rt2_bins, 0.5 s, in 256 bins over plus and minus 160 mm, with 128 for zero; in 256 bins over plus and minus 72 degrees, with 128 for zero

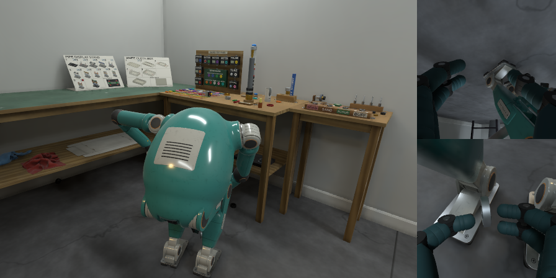R 92 -26 118, -83 -29 -48, -36 93 5, 25, tips 0 -22 130, 12 20 131, -12 20 131. L 271 383 271, -40 -28 -87, 58 -81 0, 54, tips 0 36 146, 12 -35 147, -12 -35 147. Base. Camera -993 -399 1074, 90 29 -32, 32 -95 3

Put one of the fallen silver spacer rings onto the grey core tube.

0 124 127 125 128 128 128 217 128 132 128 128 125 128 128 125 128 128 128 128 128 128 128 145 128 128 128 128 128 128 128 128 128 128 128 128
